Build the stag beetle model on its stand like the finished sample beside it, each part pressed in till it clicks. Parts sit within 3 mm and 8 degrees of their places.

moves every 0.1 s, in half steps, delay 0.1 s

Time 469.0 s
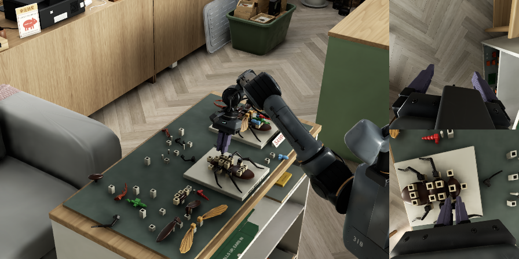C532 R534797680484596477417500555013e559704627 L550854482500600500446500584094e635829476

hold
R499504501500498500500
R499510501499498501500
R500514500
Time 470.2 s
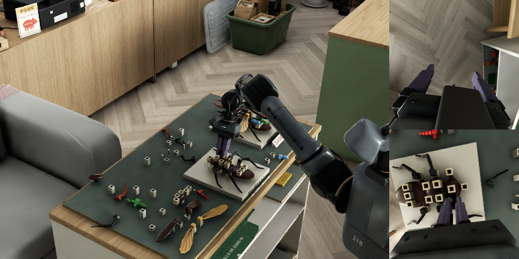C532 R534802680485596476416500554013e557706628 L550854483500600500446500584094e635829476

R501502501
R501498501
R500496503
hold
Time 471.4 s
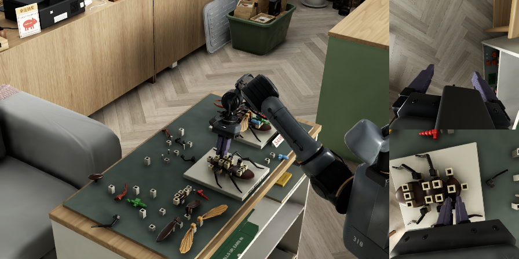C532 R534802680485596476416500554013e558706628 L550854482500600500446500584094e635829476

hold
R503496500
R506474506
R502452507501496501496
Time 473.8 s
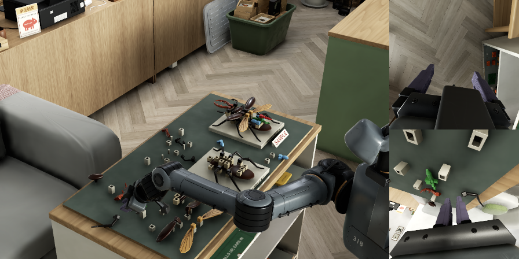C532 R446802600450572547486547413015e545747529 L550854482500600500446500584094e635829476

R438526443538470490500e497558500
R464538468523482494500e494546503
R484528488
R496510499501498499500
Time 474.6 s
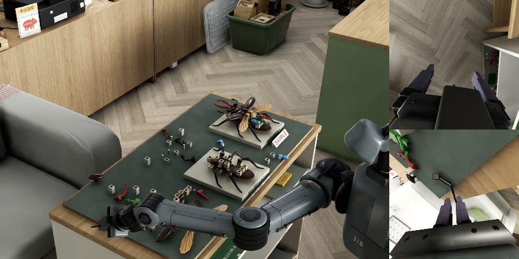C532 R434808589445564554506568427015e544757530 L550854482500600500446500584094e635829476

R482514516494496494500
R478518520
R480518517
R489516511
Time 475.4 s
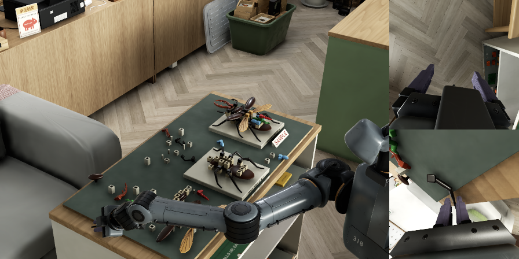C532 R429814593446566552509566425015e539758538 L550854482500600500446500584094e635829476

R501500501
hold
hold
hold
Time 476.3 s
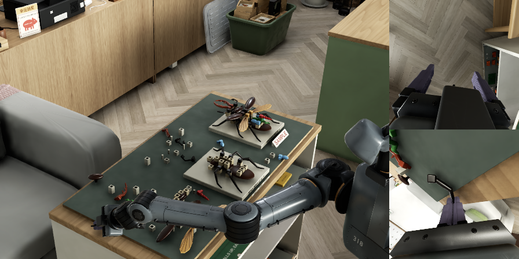C532 R429812593445566551509565425005e539757538 L550854482500600500446500584094e635829476

R501472501
R500482500
hold
hold
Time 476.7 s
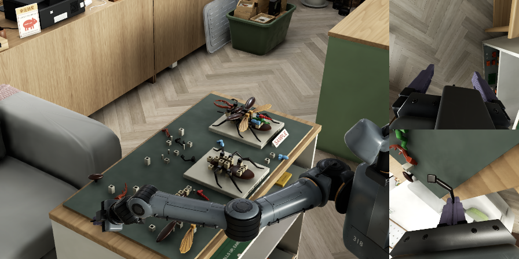C532 R429808594446566551509565425005e539755537 L550854482500600500446500584094e635829476

R521482518494506494500
R544464540486510489500
R567470563477514483500e493436518
R585490576473520479500e489434531
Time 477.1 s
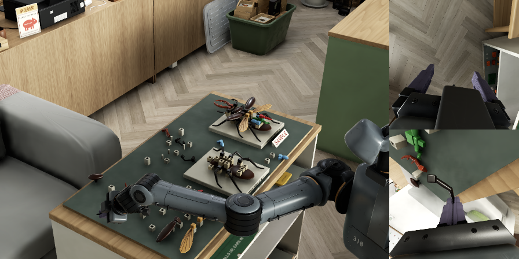C532 R437803601454575548508557418005e539747539 L550854482500600500446500584094e635829476

R593500582469522478500
R595500581469520478500
R595496581469520478500
R593496579469520478500e480446581
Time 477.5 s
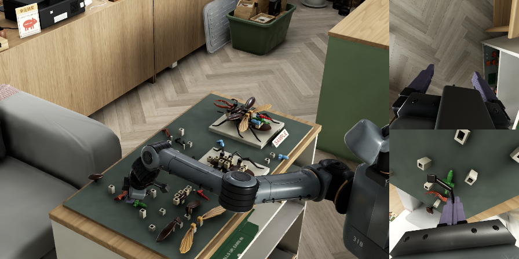C532 R458802619474590534502536407005e535735550 L550854482500600500446500584094e635829476

R593496579469522478500e482448594
R595496581470522476500e486456603
R593494582470520476500e496448616
R593494579469520478500e512432631
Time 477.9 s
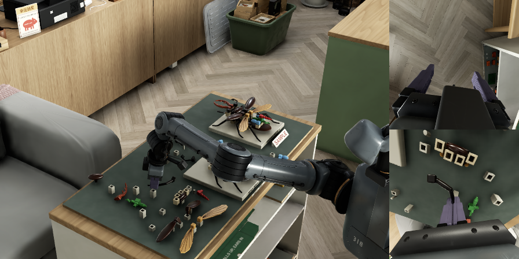C532 R479801637494599514490513401005e532724572 L550854482500600500446500584094e635829476

R592494578469520478500e526436640
R592492578470520479500e536450647
R592492578470520479500e552464653
R586496572471520478500e559484652
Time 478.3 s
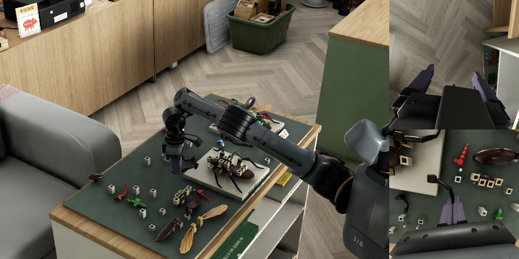C532 R499799654510599490476492403005e541712605 L550854482500600500446500584094e635829476

R564516554480514483500e546504614
R539532532487508490500e525514566
R517524511
R504508501
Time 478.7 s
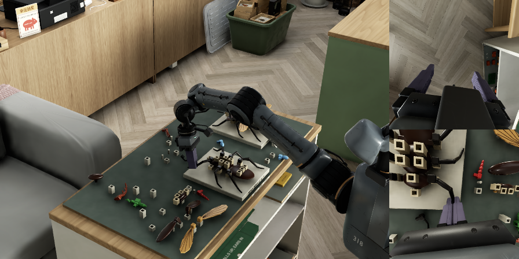C532 R509804662517596477467484407005e547714622 L550854482500600500446500584094e635829476

hold
hold
hold
hold
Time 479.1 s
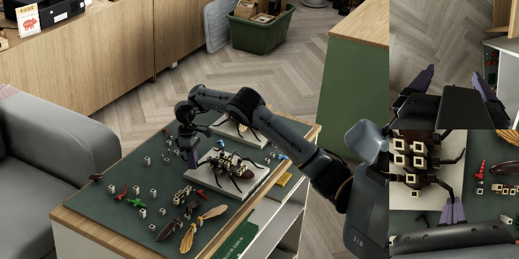C532 R509804662517596478468484407005e547714622 L550854482500600500446500584094e635829476

R499506501
R499512501500500503500
R499514501
R499512499
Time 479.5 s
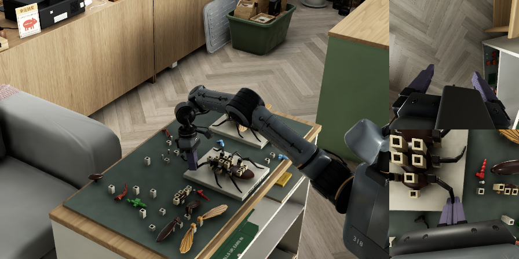C532 R509806662516596478468484407005e546715621 L550854482500600500446500584094e635829476

R499512499
R500512500
hold
hold
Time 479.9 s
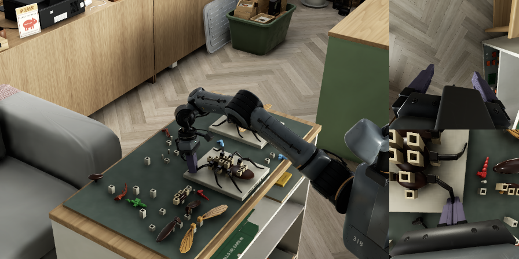C532 R508808662516596478468484407005e545716621 L550854482500600500446500584094e635829476

hold
R500500500500500500510
hold
hold
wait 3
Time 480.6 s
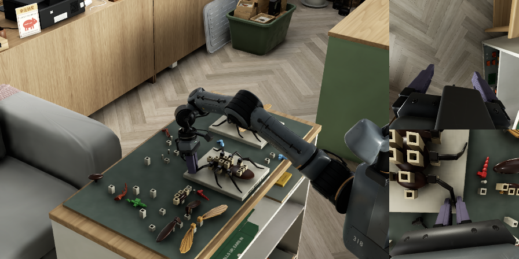C532 R508808662516596478468484407015e545716621 L550854482500600500446500584094e635829476

R500492503
R497476506
R496472507
hold
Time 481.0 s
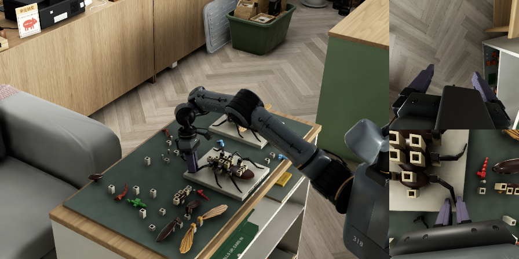C532 R508805663516596478468484407015e547715623 L550854482500600500446500584094e635829476

R501482501500502500485
R506458500503504500500
R516454501509514503500
R533474504514530505500
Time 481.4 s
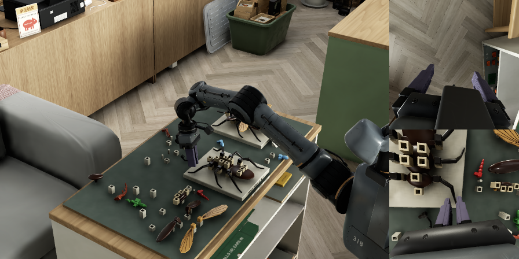C532 R509798664515597479465486407015e549710620 L550854482500600500446500584094e635829476

R547492506518542507500
R554498508523544508500e492468420
R552502509523544508500
R550504509521542507500
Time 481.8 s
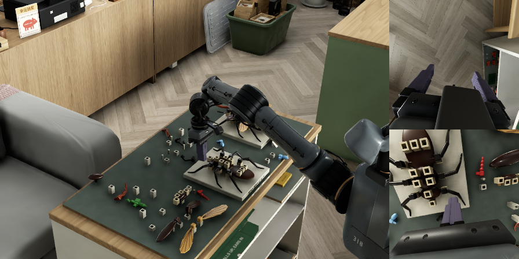C532 R519796665504600491439495421000e547703603 L550854482500600500446500584094e635829476

R538506506516532504500
R517512503507514501500
R504518501
R500522500500500500500
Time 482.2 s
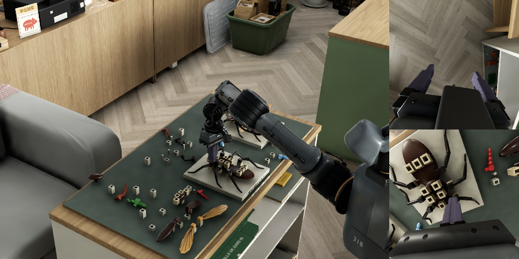C532 R525798666500600500425500434000e545703597 L550854482500600500446500584094e635829476

R500526500
R499536499501500499500
R499542499
R499542499
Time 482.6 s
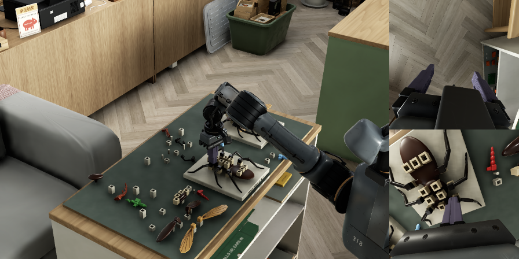C532 R526800666501600500425501433000e544704596 L550854483500600500446500584094e635829476

R499534499
R503502497500500500510
R503502497500500500505
hold
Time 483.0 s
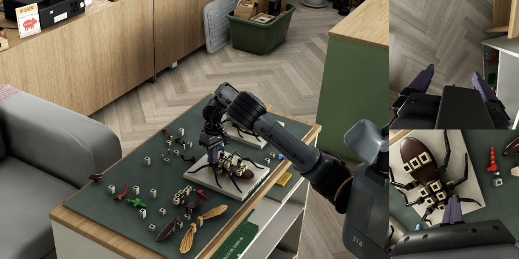C532 R526799666501600500425500434000e544704597 L550854482500600500446500584094e635829476

hold
hold
R497502497
R503498500
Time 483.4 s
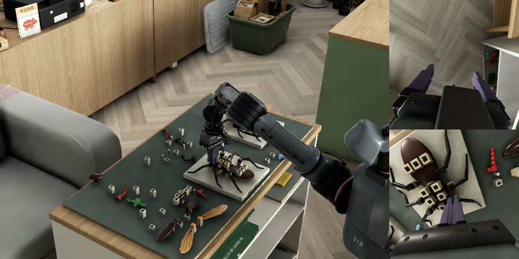C532 R526800666501600500425501434000e544704596 L550853482500600500446500584094e635829476

R503492500
R500484500
R497478500
R500480500
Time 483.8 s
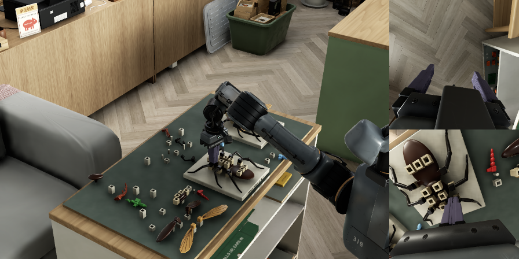C532 R526797666501600500425501434000e545703596 L550854482500600500446500584094e635829476

R500490500
hold
R500500500
hold
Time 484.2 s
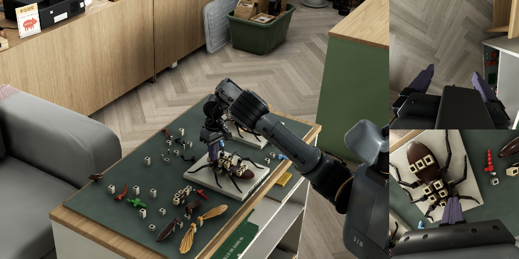C532 R526795666501600500425501434000e546702596 L550854482500600500446500584094e635829476

R490498487499498499540
R467496457494492492540
R447496429493486487540e498494476
R435500415490484487540
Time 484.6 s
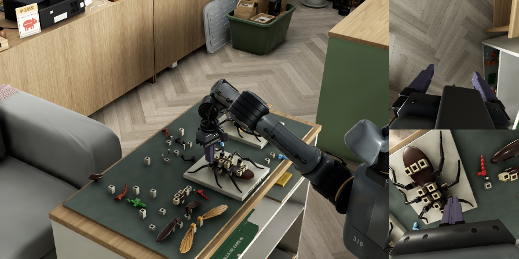C532 R520795657506600497429502429003e545702592 L550854482500600500446500584094e635829476

R431502411489484489540
R431504413489484489540
R432504415487484487540
R435506415487484487538
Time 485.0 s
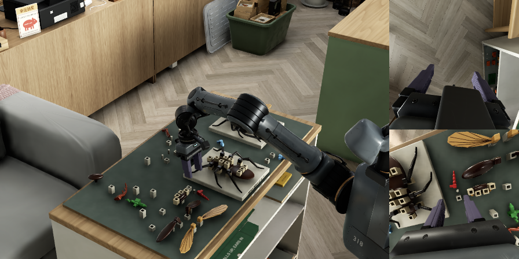C532 R506795640515598491438502422053e544702590 L550854482500600500446500584094e635829476

R444514426490486490500
R465536455494492494500e486522512
R486542480497496497500
R497526494
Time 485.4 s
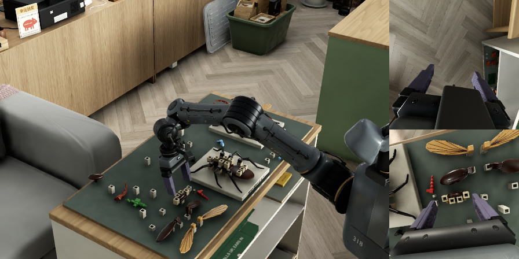C532 R496801627523596486445501417084e541708594 L550854482500600500446500584094e635829476

hold
hold
R501512501501500504500
R504526499500500506500
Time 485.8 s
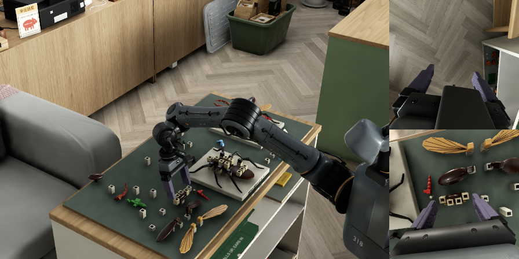C532 R496803627522597487445501416084e540708593 L550854482500600500446500584094e635829476

R507532496
R507530496
R504522499
R501512499
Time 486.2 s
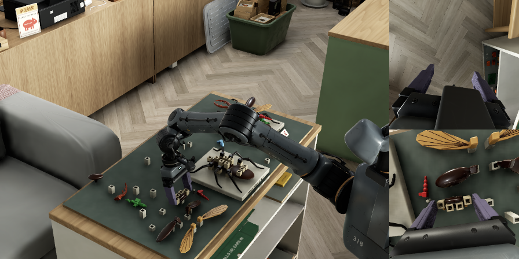C532 R497809626521597486445500417084e538711590 L550854482500600500446500584094e635829476

R501506499
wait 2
R500500500500500500460
R500500500500500500460
R500500500500500500460
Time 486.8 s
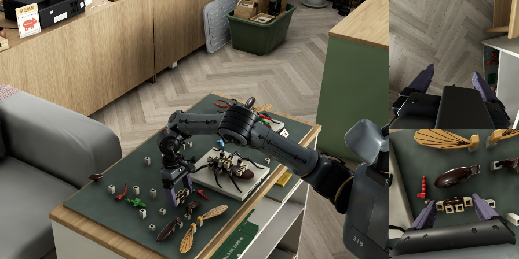C532 R497810626521597486445500417084e538711590 L550854482500600500446500584094e635829476

hold
R500500500500500500460
R500500500500500500490
R500498500500500500490
R500492500500500500490
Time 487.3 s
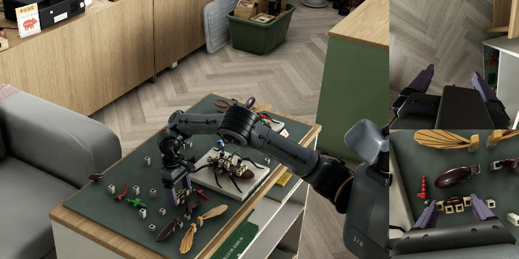C532 R497810626521597486445500417075e538711590 L550854482500600500446500584094e635829476

R500484500
R500476500
R500472500
R500482500
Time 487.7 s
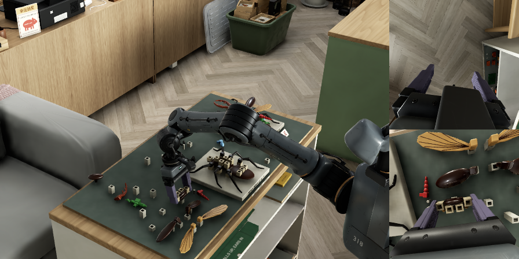C532 R497807626521597486445500416075e539710590 L550854482500600500446500584094e635829476

hold
hold
R513474527
R529450556
